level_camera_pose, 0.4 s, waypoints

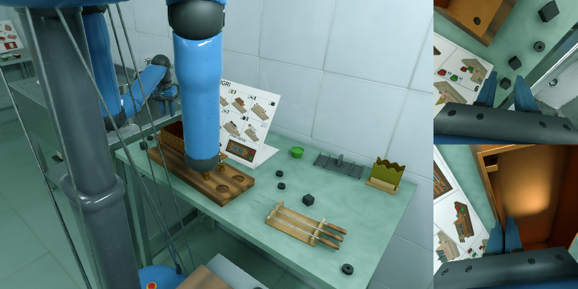R -79 583 1051, -18 97 18, -71 0 -71, 7. L -216 575 1240, 3 99 10, -95 0 32, 33. Base. Camera 704, 0 51 86, 100 0 0
R480646513482597518429500429007 L446644560503599510405500532033 B500500500

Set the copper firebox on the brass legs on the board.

R481649512481597517429498430000
